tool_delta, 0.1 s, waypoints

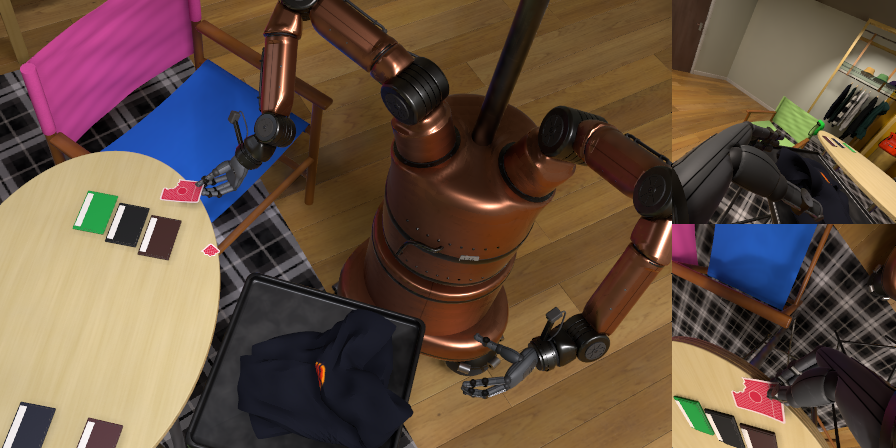R -182 1460 1030, -89 14 -42, 13 99 6, 0, tips 13 32 106, 18 44 106, 3 42 107, -10 38 102. L 364 1335 574, -94 18 30, 30 -3 95, 81, tips 13 10 103, 18 -89 104, 3 -89 105, -11 -90 102. Camera 2262, 7 84 54, 100 -8 0

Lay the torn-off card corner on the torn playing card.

R500501500499500500500t500510497i499493498m501496497r500501500 L500501500500500500500
